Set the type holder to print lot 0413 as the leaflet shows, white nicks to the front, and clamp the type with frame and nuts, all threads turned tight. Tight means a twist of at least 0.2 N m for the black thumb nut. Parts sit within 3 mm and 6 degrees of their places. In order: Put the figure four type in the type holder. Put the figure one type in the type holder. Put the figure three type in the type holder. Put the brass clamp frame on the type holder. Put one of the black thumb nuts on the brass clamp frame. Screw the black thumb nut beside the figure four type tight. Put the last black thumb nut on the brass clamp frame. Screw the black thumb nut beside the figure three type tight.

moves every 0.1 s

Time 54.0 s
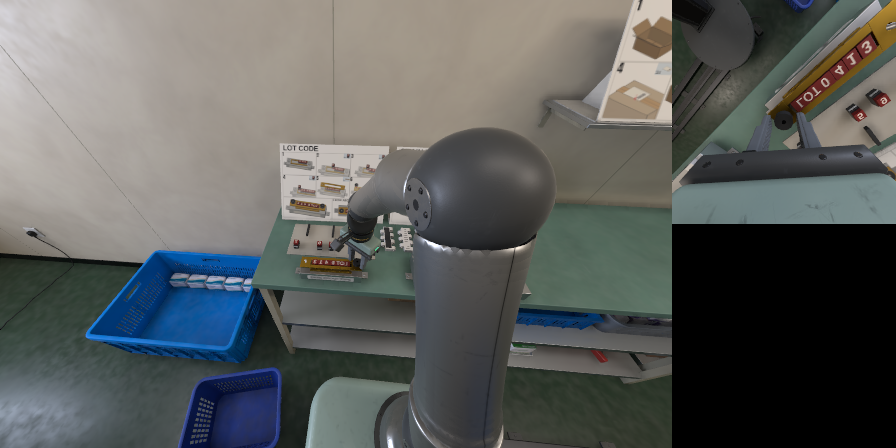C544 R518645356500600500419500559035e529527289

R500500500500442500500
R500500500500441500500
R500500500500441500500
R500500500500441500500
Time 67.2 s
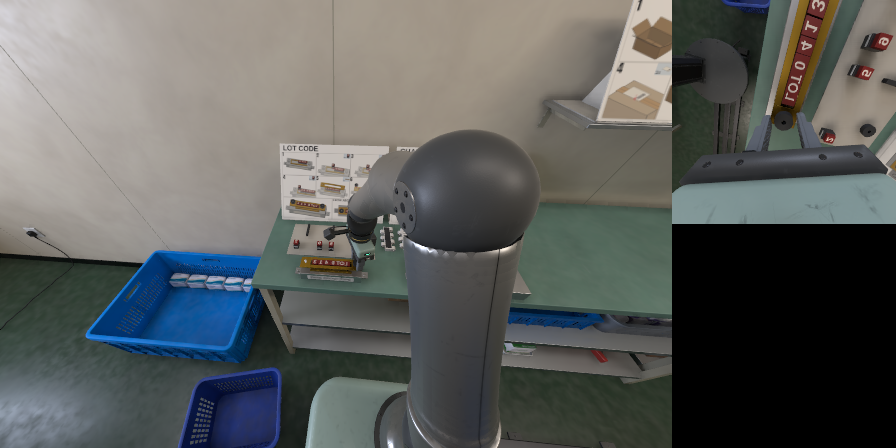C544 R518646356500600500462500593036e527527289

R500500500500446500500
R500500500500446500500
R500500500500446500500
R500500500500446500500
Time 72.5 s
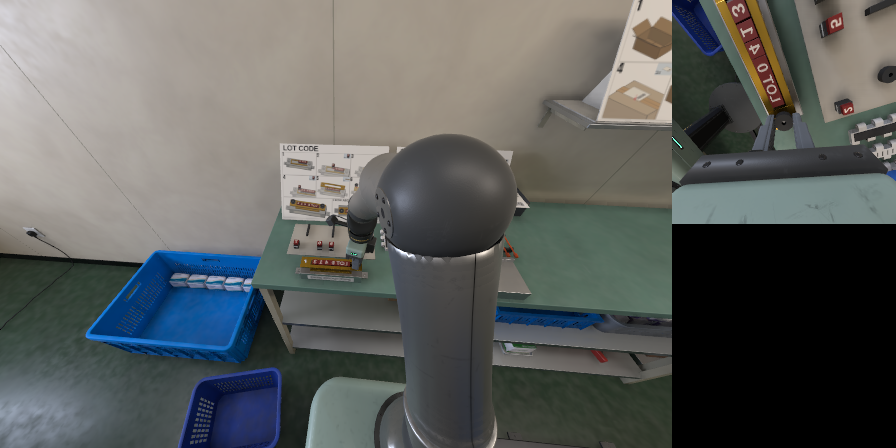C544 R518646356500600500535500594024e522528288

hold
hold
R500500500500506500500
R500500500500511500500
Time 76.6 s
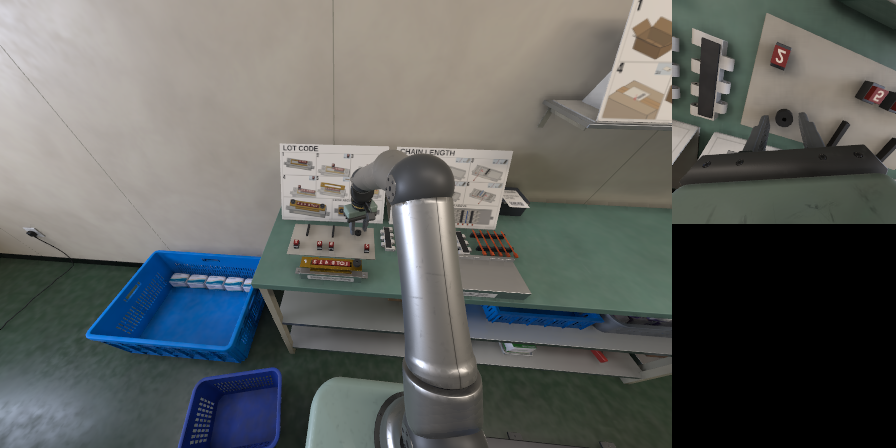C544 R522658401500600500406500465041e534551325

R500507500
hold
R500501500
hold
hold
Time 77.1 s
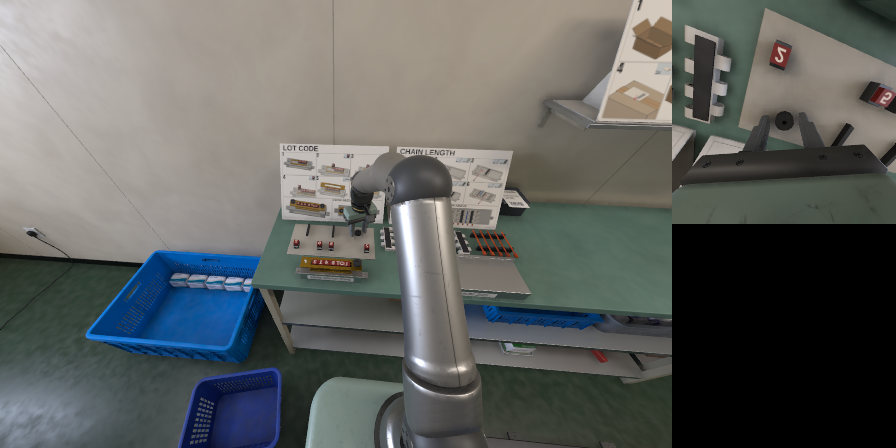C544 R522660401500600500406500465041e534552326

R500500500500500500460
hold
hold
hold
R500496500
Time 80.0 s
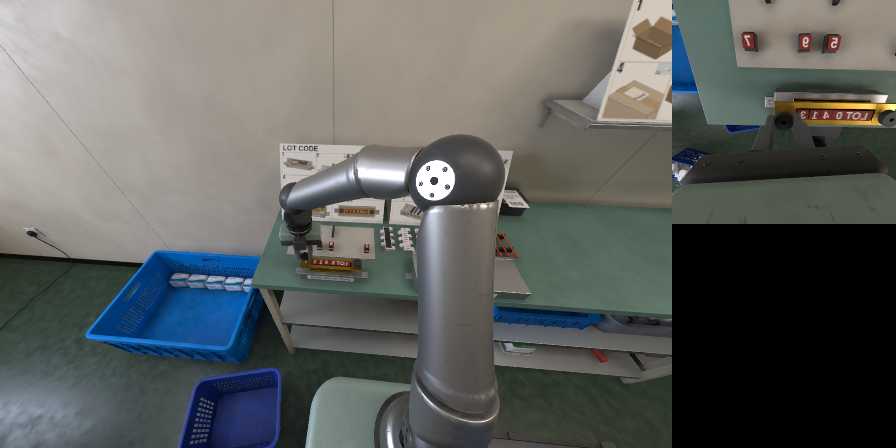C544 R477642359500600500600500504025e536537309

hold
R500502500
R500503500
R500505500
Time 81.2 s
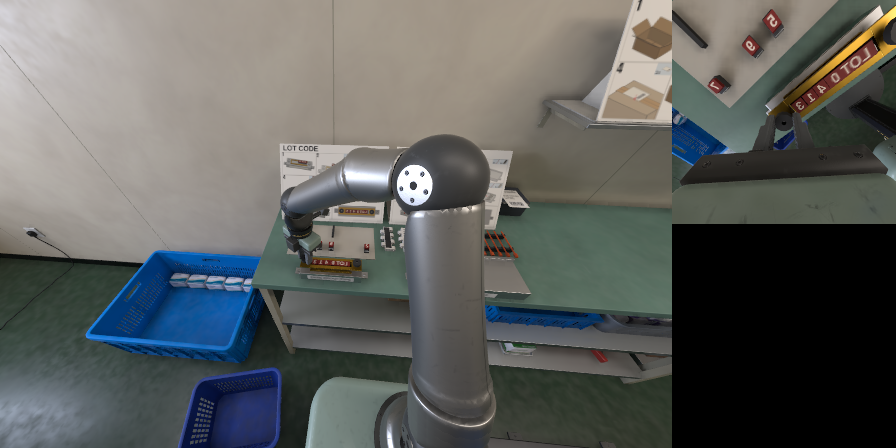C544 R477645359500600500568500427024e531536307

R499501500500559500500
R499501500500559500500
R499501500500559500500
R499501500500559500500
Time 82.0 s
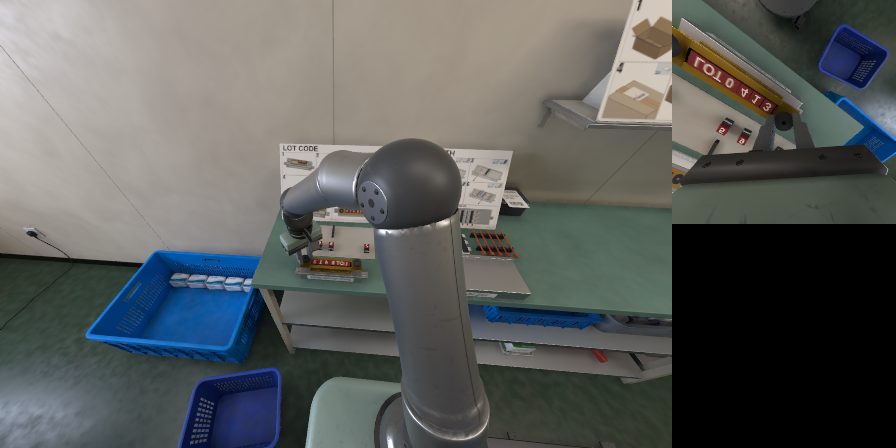C544 R477645359500600500414500450024e520534299

R500501501500559500500
R500501501501559500500
R500501501501558500500
R500500501500559500500
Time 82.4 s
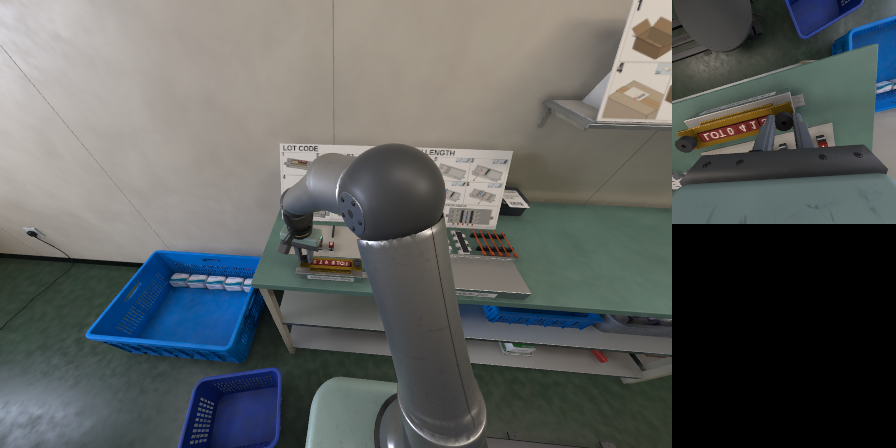C544 R477645359500600500407500536024e515534296

R500500501500559500500
R500500501501559500500
R500500500501559500500
R500500500500559500500
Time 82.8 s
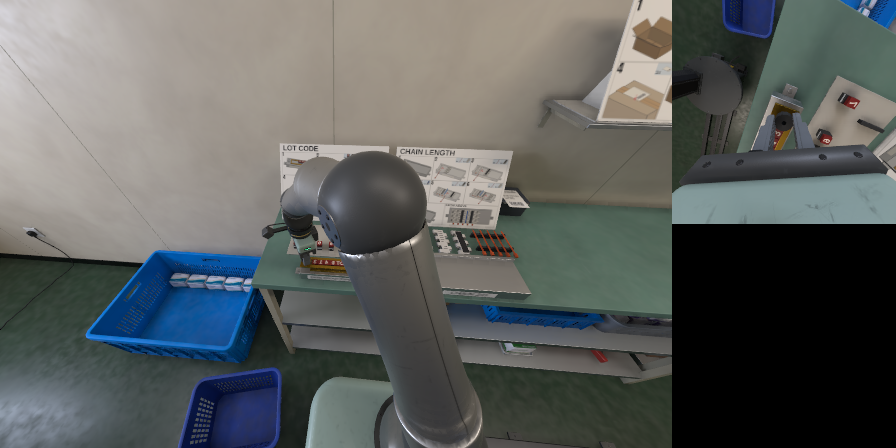C544 R477645359500600500471500596024e510534293

R500500500500558500500e485502491
R501500500501554500500
R500500500501547500500
R500500500500528500500
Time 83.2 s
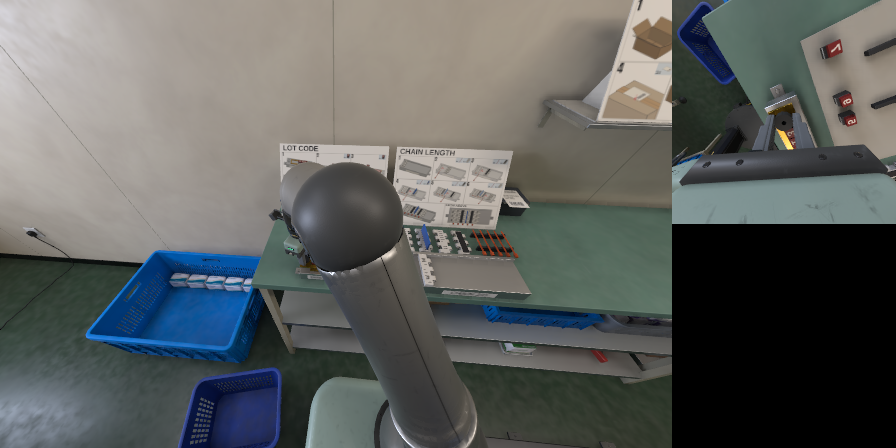C544 R477645359500600500544500590024e504535290

hold
hold
R500500500500500500500
R500500500500500500511
hold
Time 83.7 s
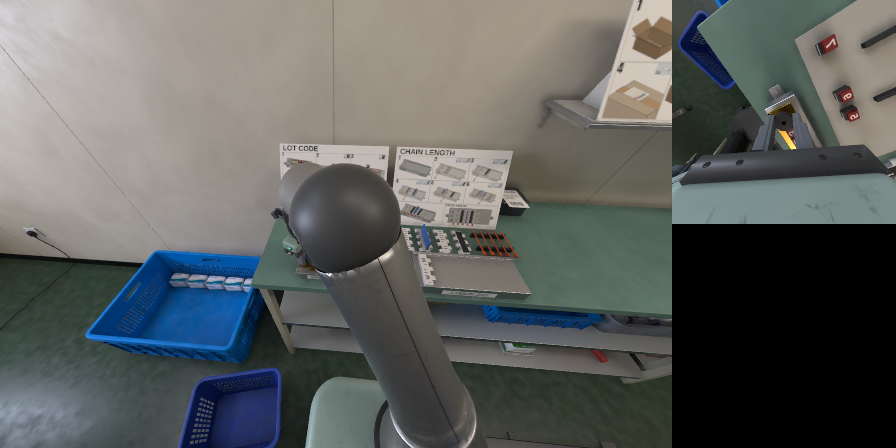C544 R477645359500600500547500588032e504535290

hold
hold
R500500500500497500500
R500500500500480500500
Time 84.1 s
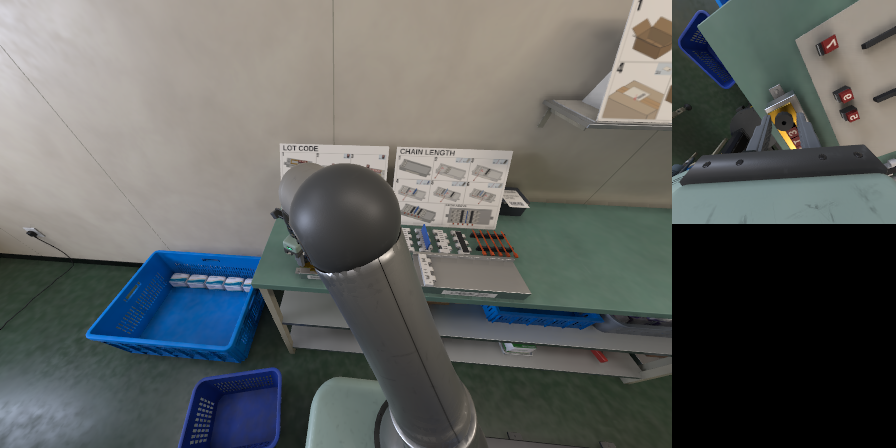C544 R477645359500600500545500589035e504535290

R500500500500460500500
R500500500500449500500
R500500500500444500500
R501500500500441500500
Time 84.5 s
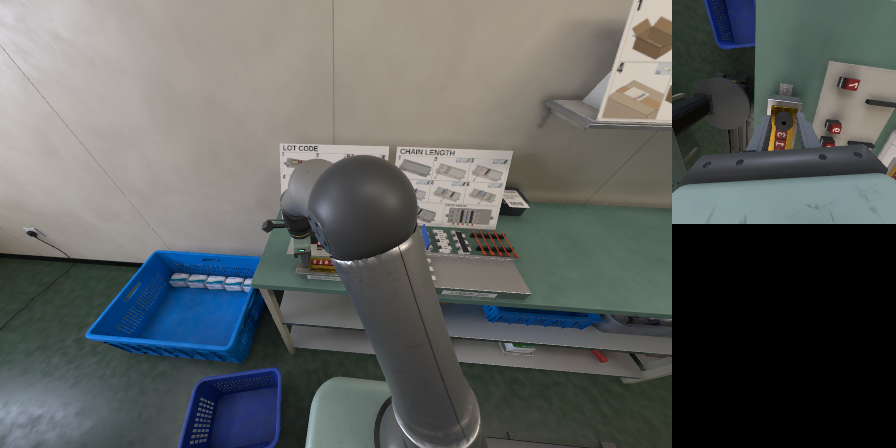C544 R477645359500600500475500597035e508534292

R501500500500441500500
R500500500500441500500
R500500500500441500500
R500500500500442500500
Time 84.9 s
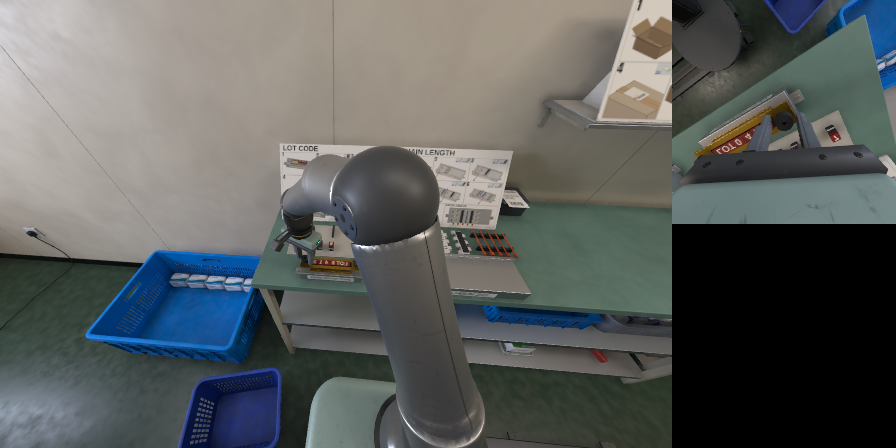C544 R477645359500600500409500540035e514534295

R500499500500442500500
R500499500500441500500
R500500500500441500500
R500501500500441500500
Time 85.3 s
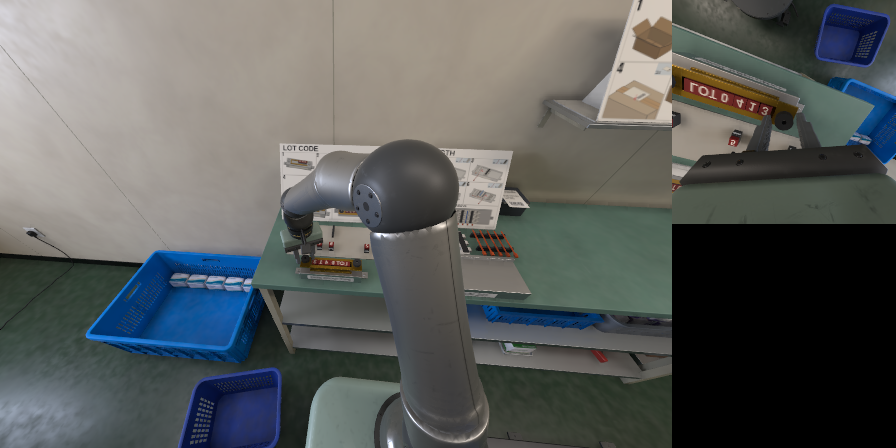C544 R477645359500600500411500454035e519534298

R500500500500441500500
R500500500500442500500
R500500500500442499500
R500500500500441499500
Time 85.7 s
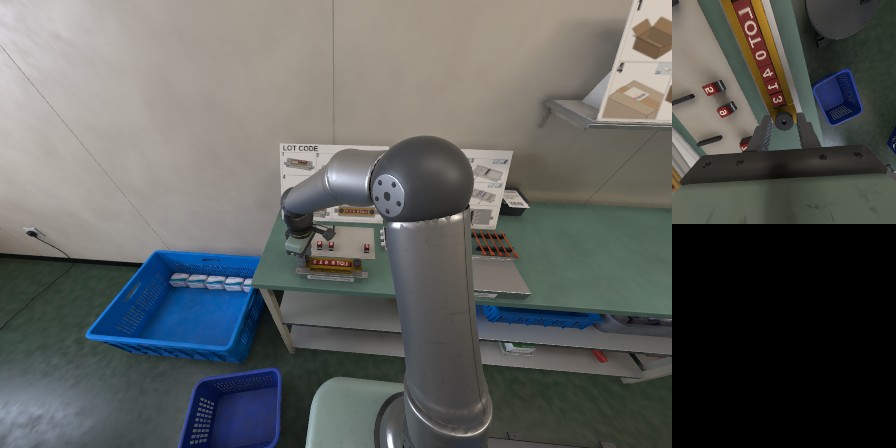C544 R477645359500600500481500402035e524534302

R500500500500441500500
R500500500500441500500
R500500500500441500500
R500500500500441500500
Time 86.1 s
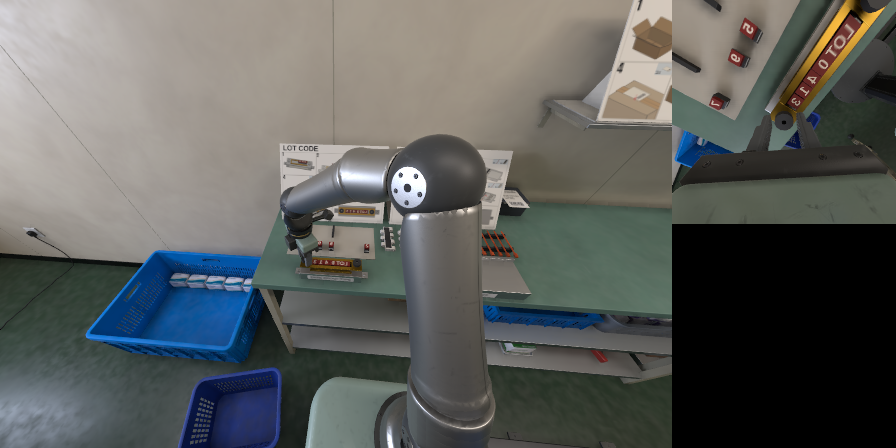C544 R477645359500600500565500424035e530536306

R500500500500442500500e511504508
R500500500500446500500
R500500500500453500500
R500500500500472500500
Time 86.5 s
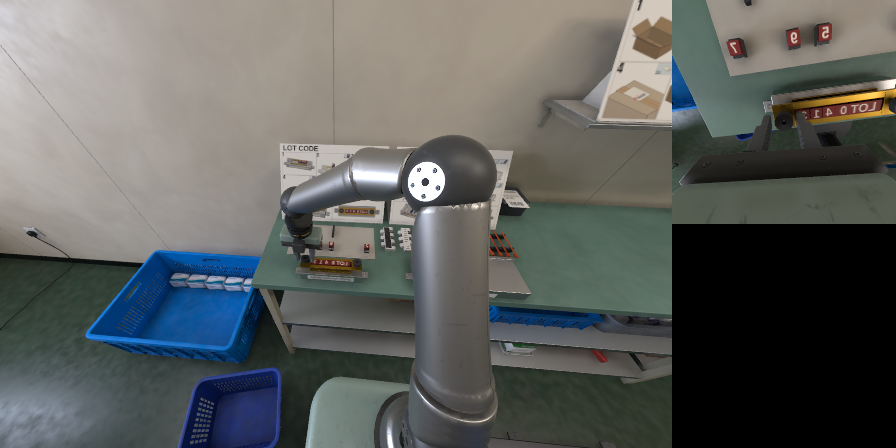C544 R477645359500600500600500495035e535537309

R500500500500491500500
hold
R500500500
R500500500500500500465
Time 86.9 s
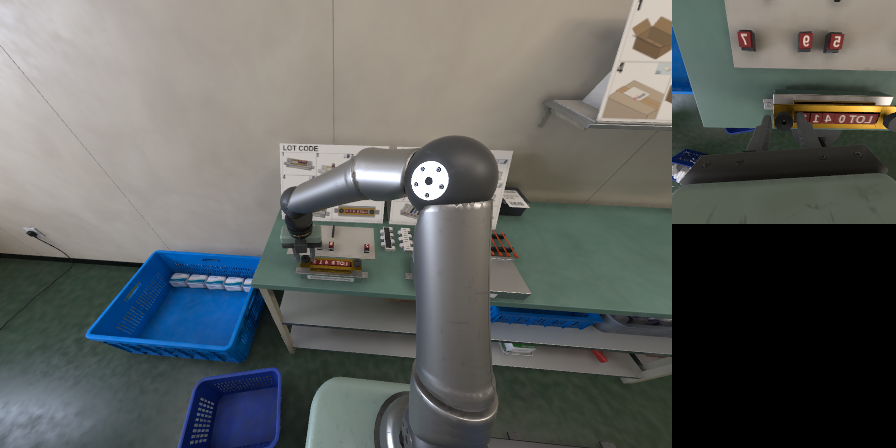C544 R477645359500600500600500504035e535538310

hold
R500500500
hold
R500500500500504500500
R500500500500521500500
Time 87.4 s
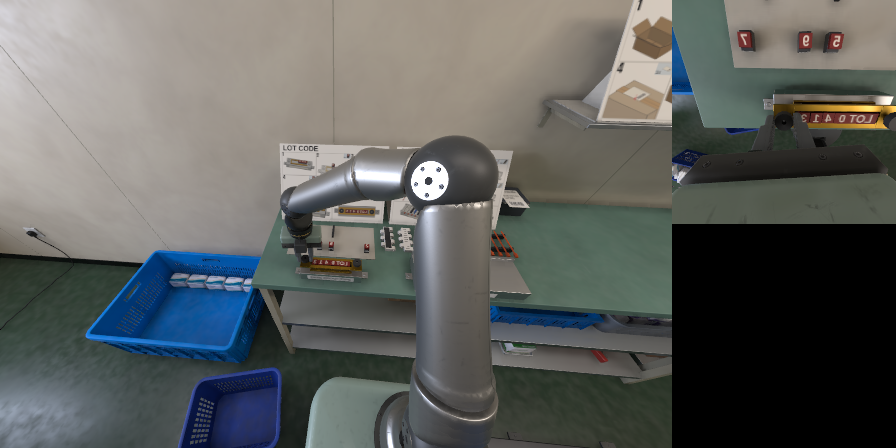C544 R477645359500600500600500501026e535538310

R500500500500540500500
R500500500500551500500
R500500500500556500500
R500500500500559500500
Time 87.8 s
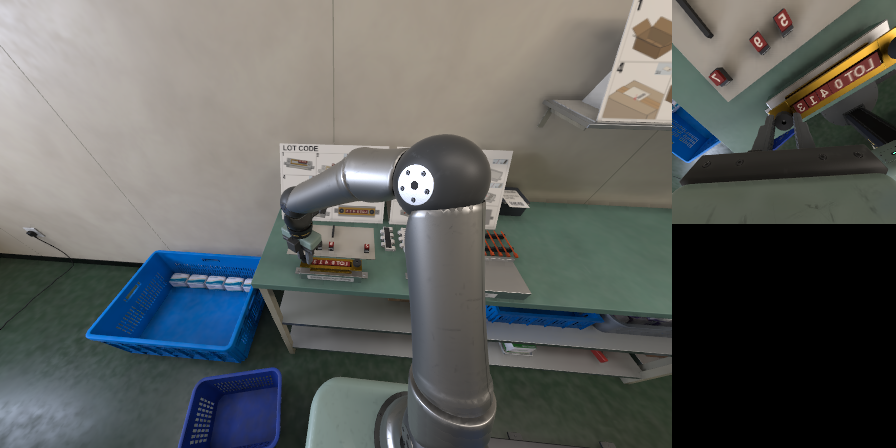C544 R477645359500600500576500435026e530536306

R500500500500559500500
R500500500500559500500
R500500500500559500500
R500500500500558500500
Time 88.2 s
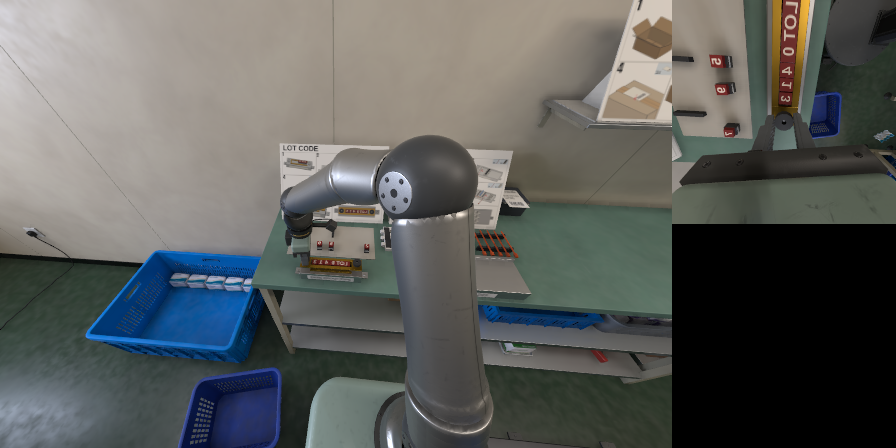C544 R477645359500600500496500400026e525534302

R500500500500558500500
R500500500500559500500
R500500500500559500500
R500500500500559500500
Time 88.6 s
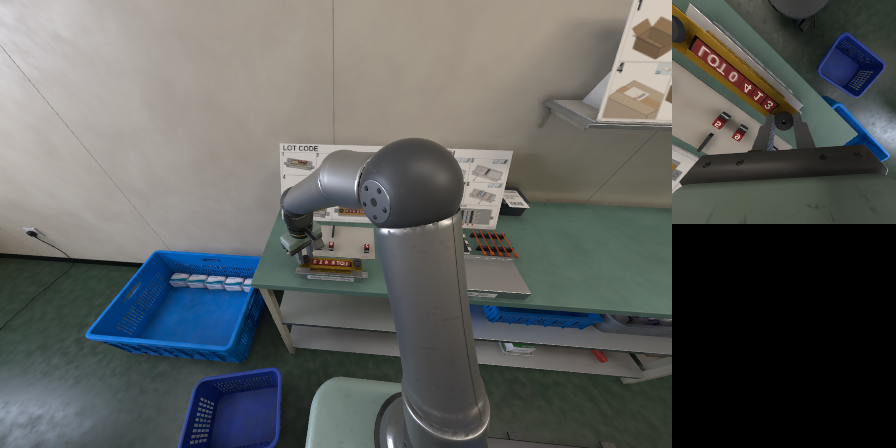C544 R477645359500600500420500440026e520534299

R500500500500559500500
R500501500500559500500
R500501500500559500500
R500501500500559500500
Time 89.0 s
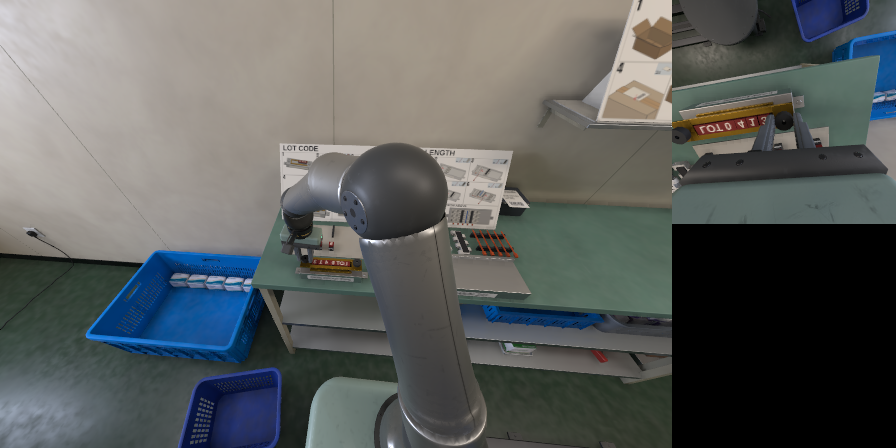C544 R477645359500600500403500526026e515534296

R500501500500558500500
R500501500500558500500
R500501500500559500500
R500501500500559500500
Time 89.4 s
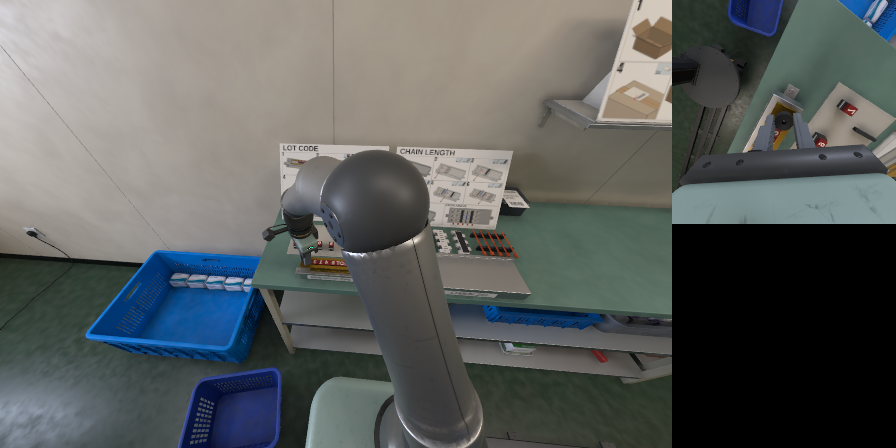C544 R477645359499600500460500592026e510534293

R500501500500558499500
R500501500500555499500
R500501500500548500500
R500501500500528500500
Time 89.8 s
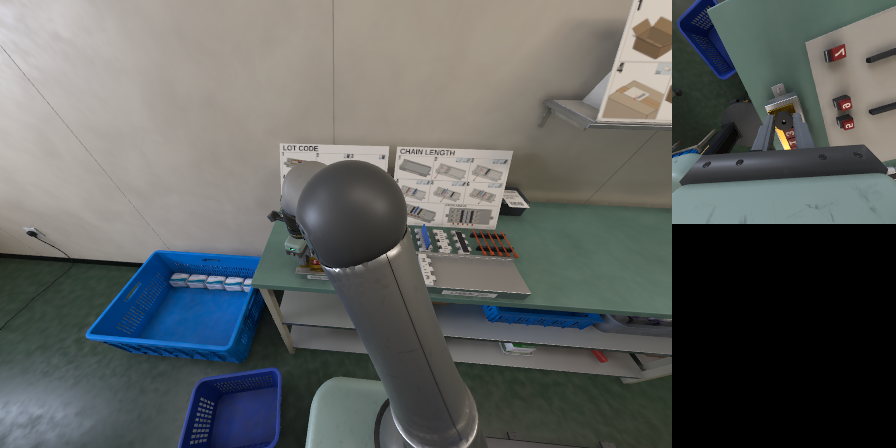C544 R477645359500600500540500592026e505535290

R500500500500509500500
hold
hold
R500500500500500500510
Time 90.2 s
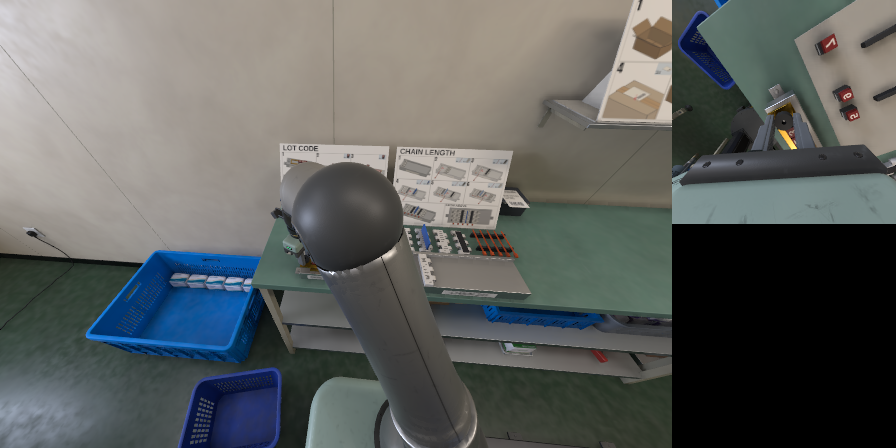C544 R477645359500600500547500588026e504535290

hold
hold
hold
R500500500500488500500
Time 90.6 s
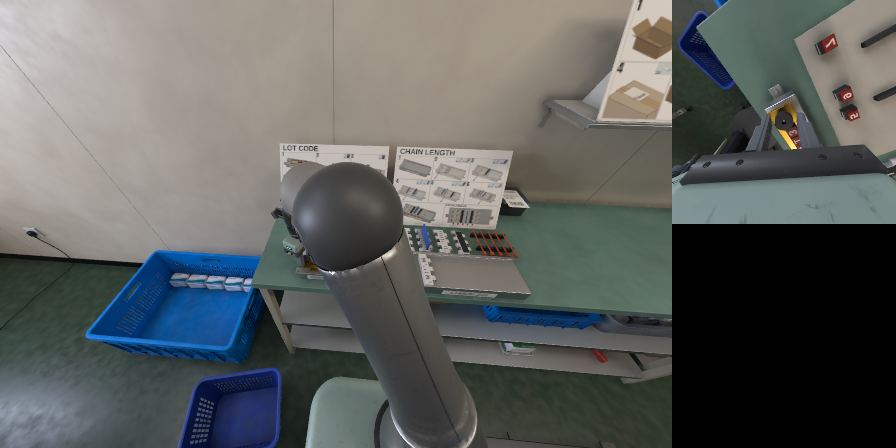C544 R477645359500600500545500589036e504535290

R500500500500469500500
R500500500500454500500
R500500500500445500500
R500500500500442500500
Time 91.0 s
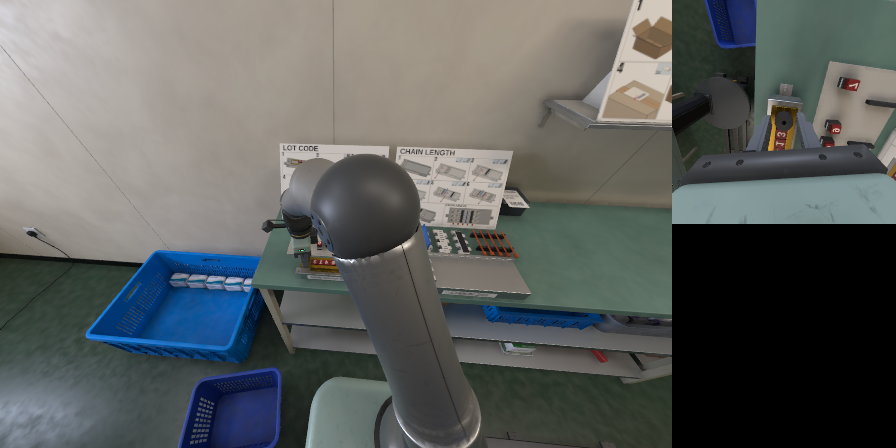C544 R477645359500600500475500597036e508534292

R500500500500442500500
R500500500500441500500
R501500500500441500500
R501500500500441500500
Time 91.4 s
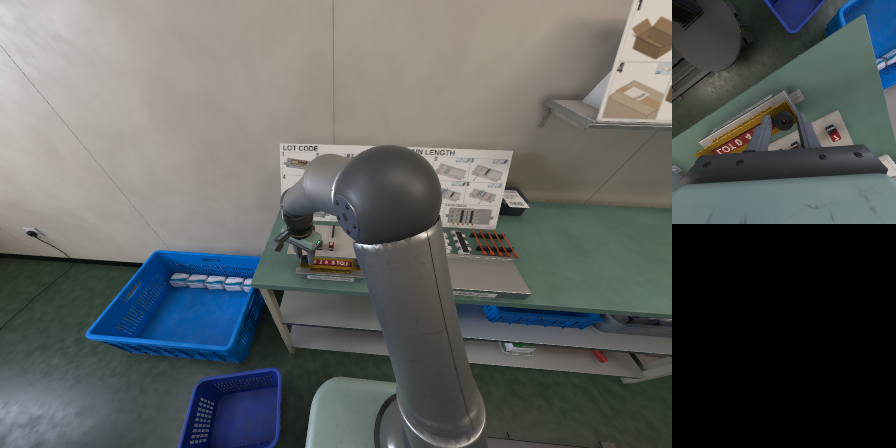C544 R477645359500600500409500541036e514534295

R500500500500441500500e508500506
R499500500500441500500
R499500500500441500500
R501500501500442500500
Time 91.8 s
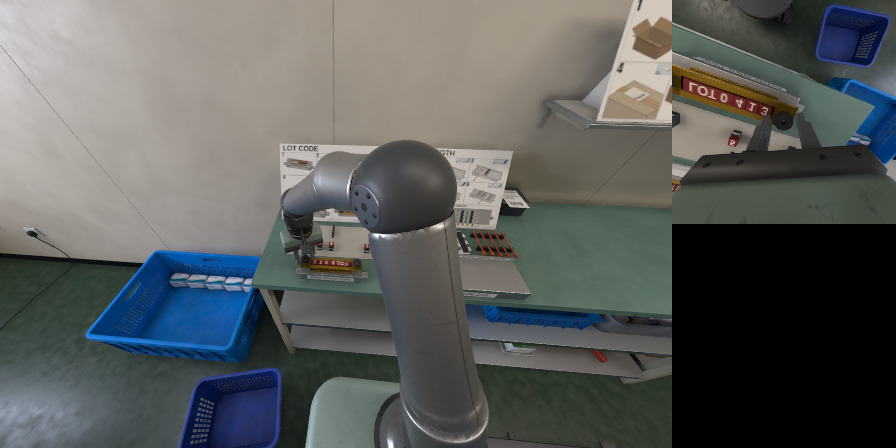C544 R477645359500600500411500454036e518534298

R500500500500442500500
R500500500500441499500
R500500500500441499500
R500501500500442500500
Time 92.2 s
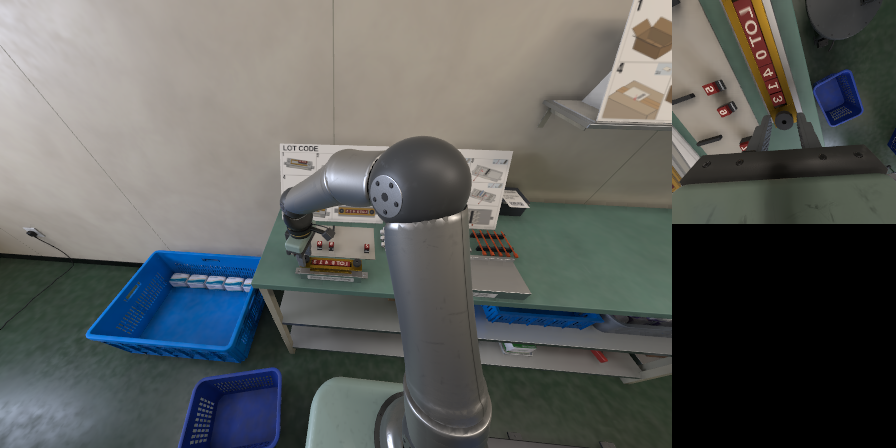C544 R477645359500600500481500402036e523534301

R500501500500441500500
R500500500500441500500
R500500500500441500500
R500500500500441500500
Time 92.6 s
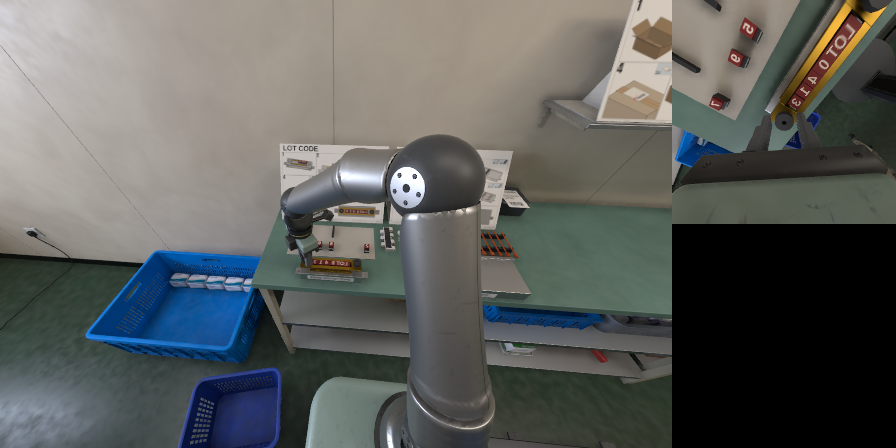C544 R477646359500600500565500424036e529535305

R500500500500442500500
R500500500500444500500
R500500500500447500500
R500500500500462500500
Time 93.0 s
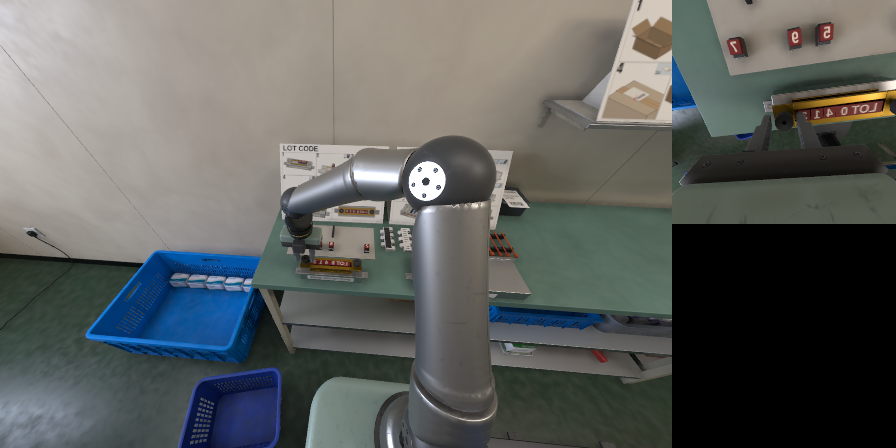C544 R477646359500600500600500495036e535537310

R500500500500483500500
hold
hold
R500500500500500500500
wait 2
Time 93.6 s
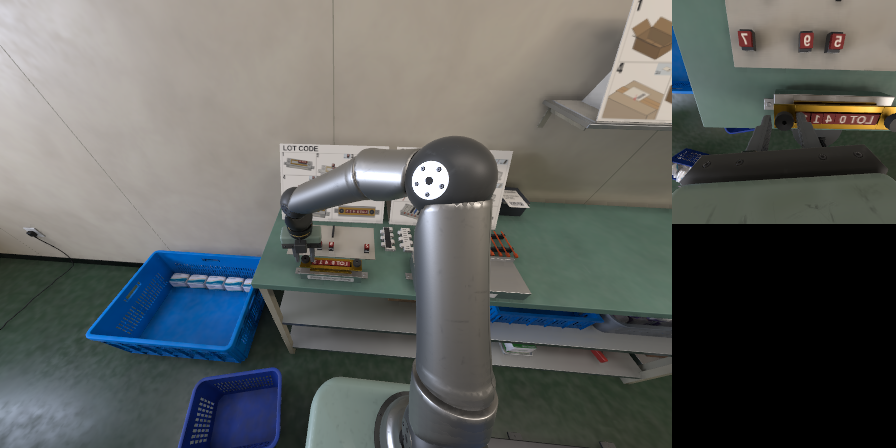C544 R477645359500600500600500504036e536538310

R500500500500500500464
hold
R500500500
hold
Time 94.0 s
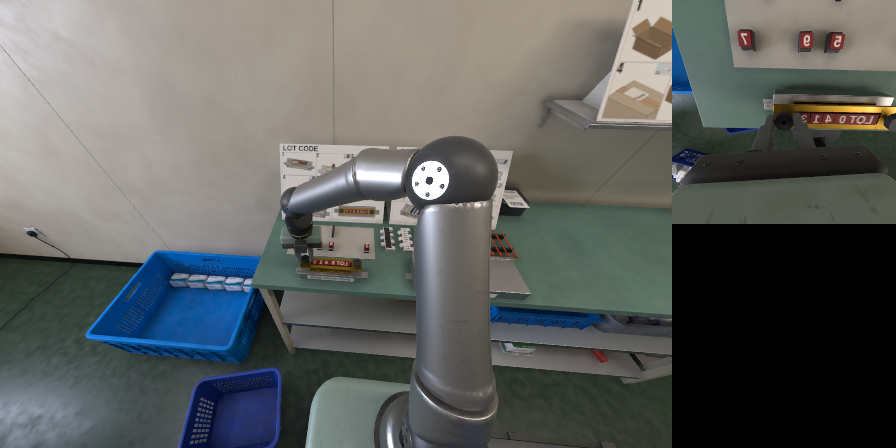C544 R477645359500600500600500504026e536538310

R500500500500511500500
R500500500500531500500
R500500500500547500500
R500500500500555500500
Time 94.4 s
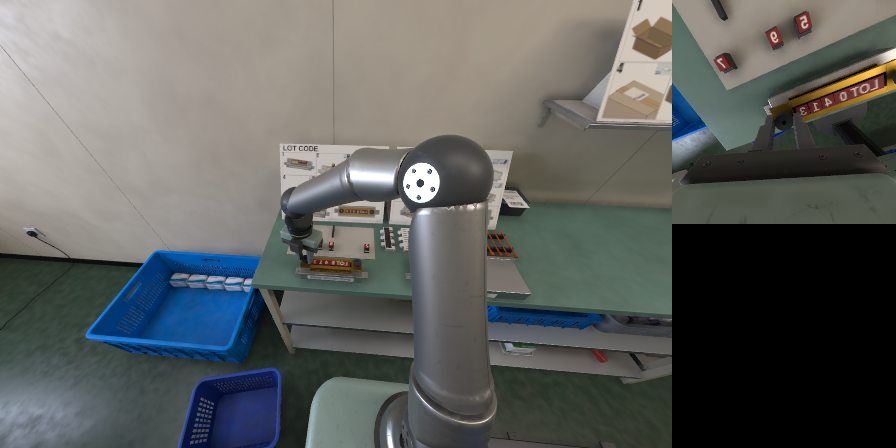C544 R477646359500600500588500453026e533537308

R500500500500558500500
R500500500500558500500
R500500500500558500500
R500500500500559500500
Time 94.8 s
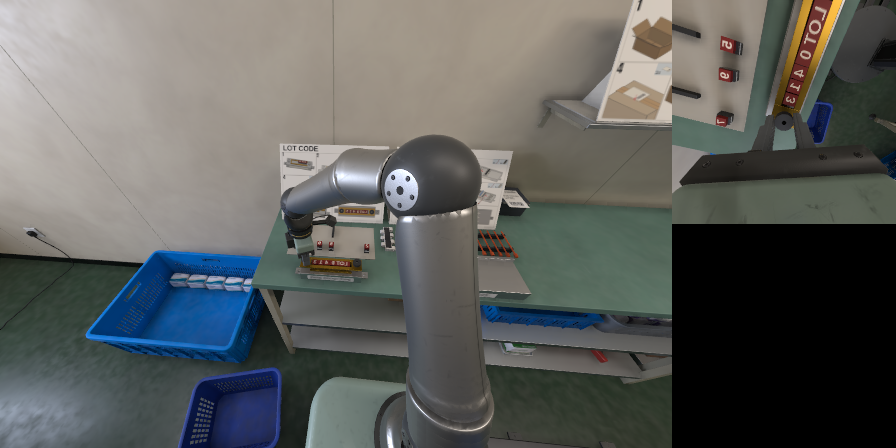C544 R477646359500600500519500402026e527535304

R500500500500559500500
R500500500500559500500
R500500500500559500500
R500500500500559500500
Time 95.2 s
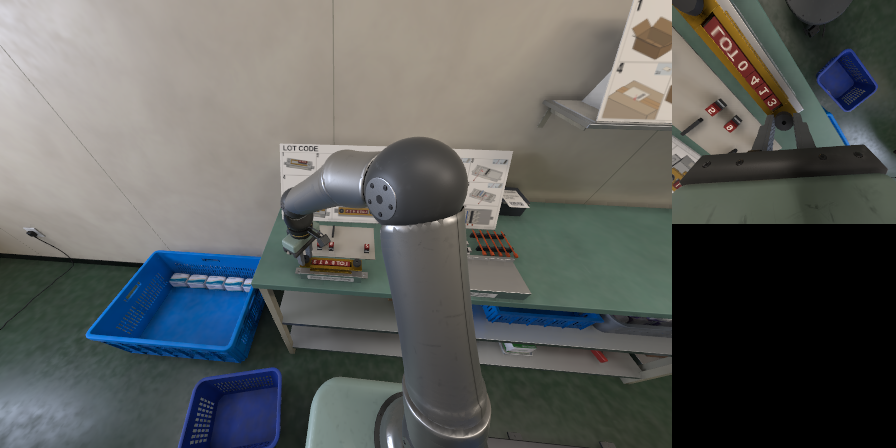C544 R477646359500600500435500424026e522534300

R500500500500559500500
R500500500500559500500
R500500500500558500500
R500500500500558500500
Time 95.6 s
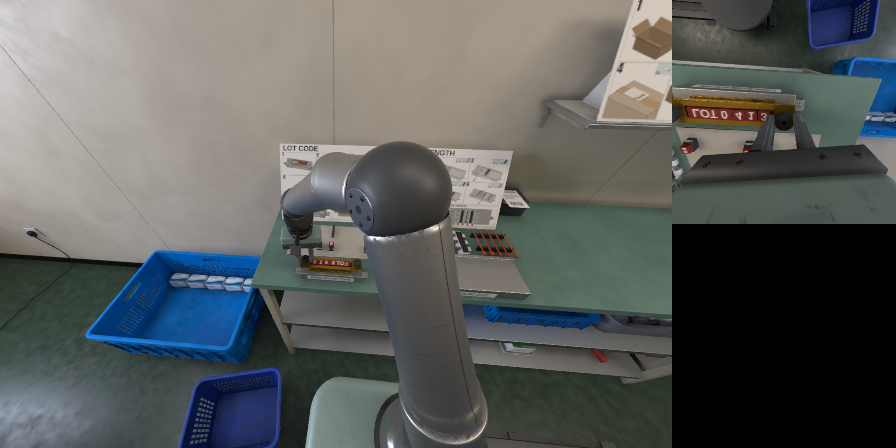C544 R477646359500600500400500503026e517534297

R500501500500559500500
R500501500500559500500
R500501500500559500500
R500501500500559500500
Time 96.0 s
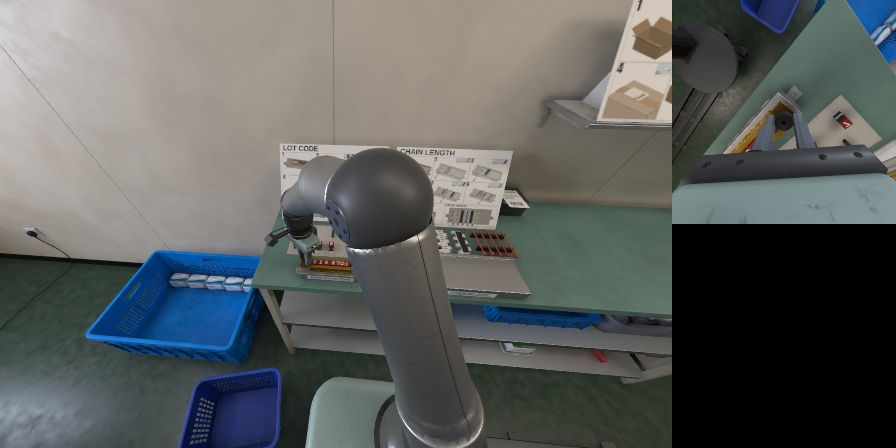C544 R477646359500600500441500581026e512534294

R500501500500559500500e485502491
R500501500500559500500
R500501500500556500500
R500501500500552500500
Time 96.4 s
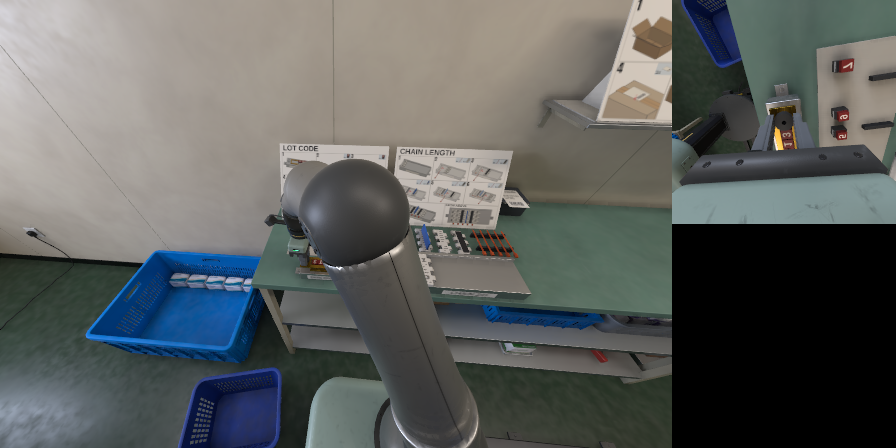C544 R477646359500600500523500597026e506535291

R500501500500539500500
R500500500500518500500
hold
hold
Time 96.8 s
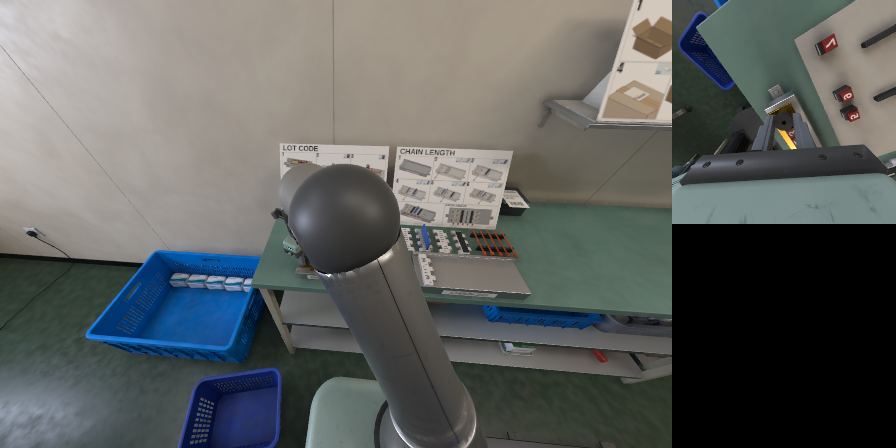C544 R477646359500600500547500588026e503535289

R500500500500500500510
hold
hold
hold
R500500500500496500500
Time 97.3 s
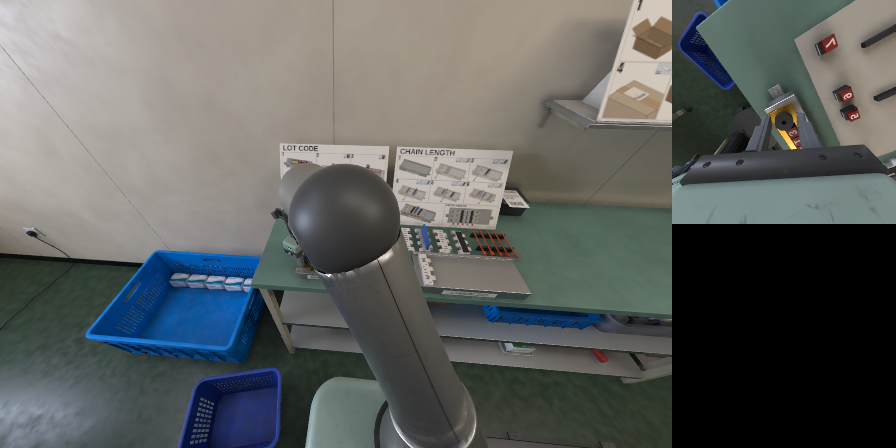C544 R477646359500600500547500588036e503535289

R500500500500479500500
R500500500500460500500
R500500500500449500500
R500500500500444500500
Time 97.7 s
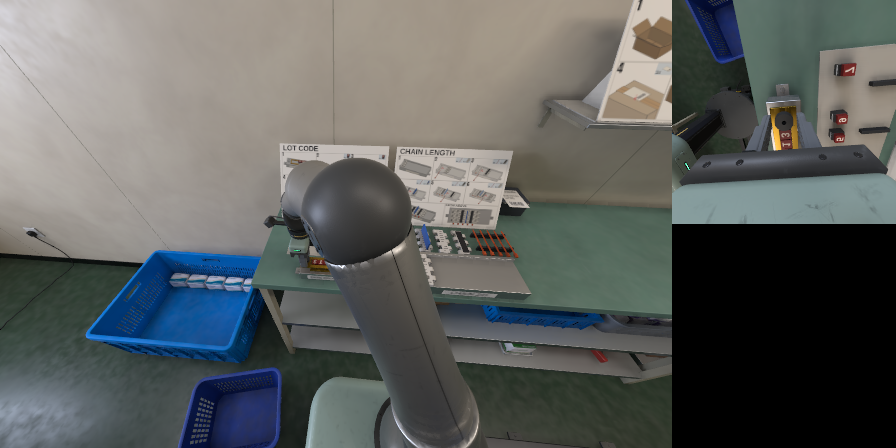C544 R477646359500600500497500600036e507534291

R501500500500441500500
R501500500500441500500
R500500500500441500500
R499500500500441500500
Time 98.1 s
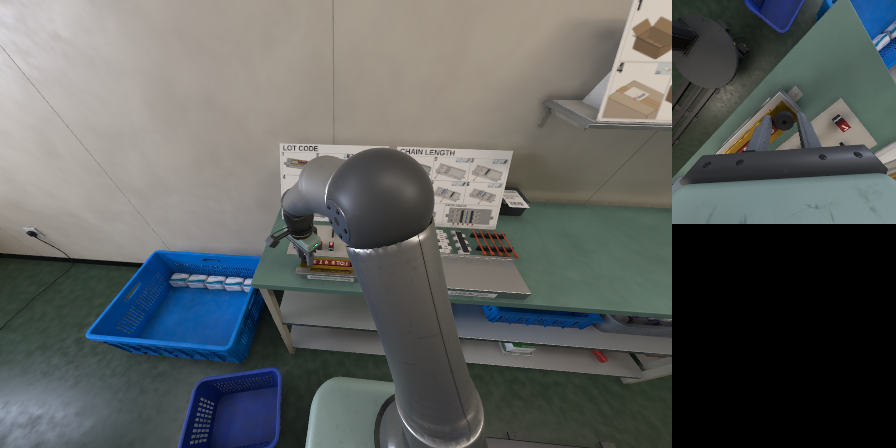C544 R477646359500600500420500560036e512534295

R500500500500441500500
R500500500500441500500
R500500500500442500500
R500500500500442500500
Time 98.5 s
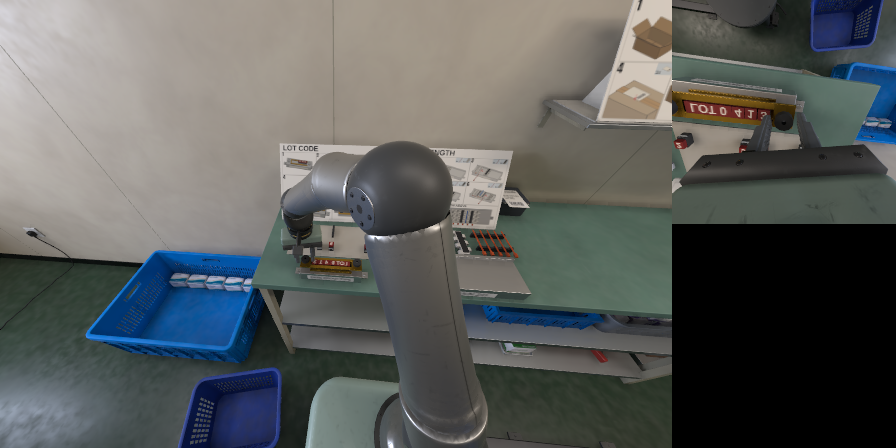C544 R477646359500600500403500475036e517534298

R500500500500441500500
R500500500500441500500
R500500500500441500500
R500500500500441500500
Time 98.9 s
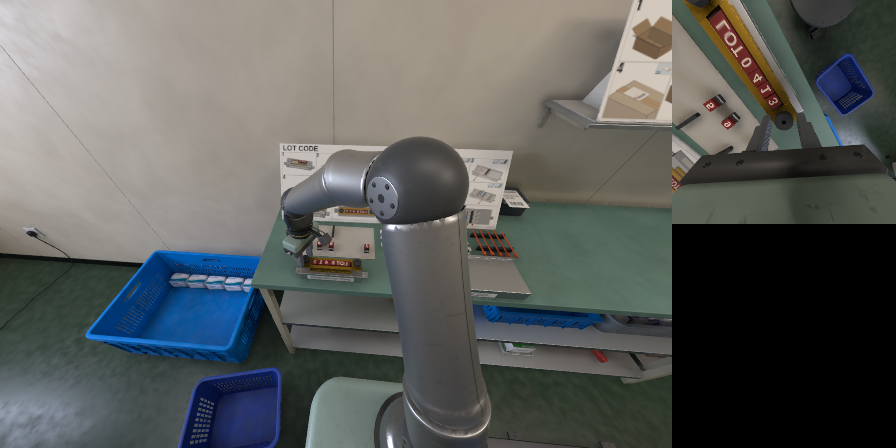C544 R477646359500600500460500408036e523534301

R500501500500442500500
R500501500500441500500
R500500500500441500500
R500500500501442500500
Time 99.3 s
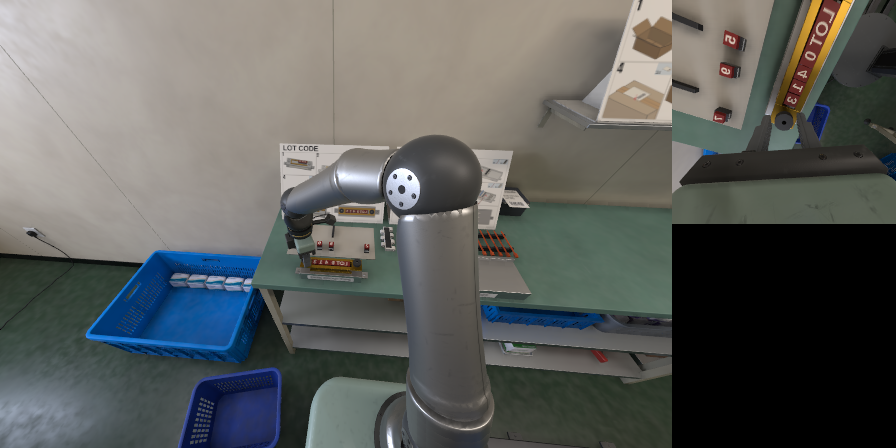C544 R477646359500600500547500412036e528535305

R500500500500442500500
R500500500500442500500e511504508
R500500501500445500500
R500500499500453500500
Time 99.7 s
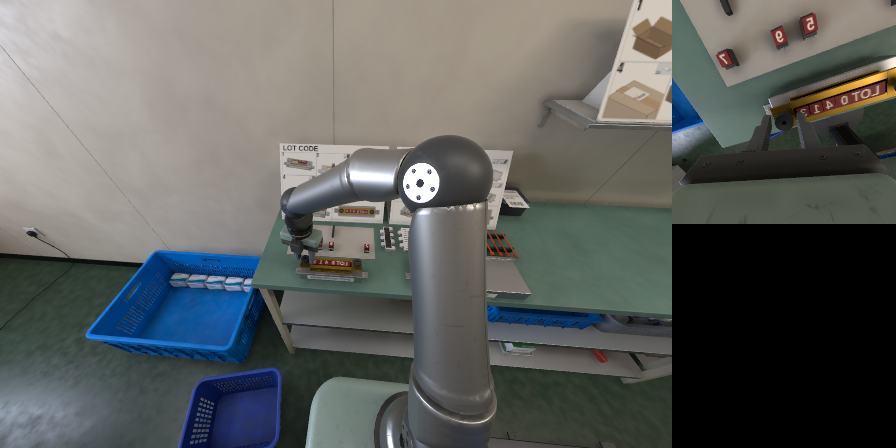C544 R477646359500600500598500479036e533537309

R500500500500472500500
R500500500500490500500
hold
hold
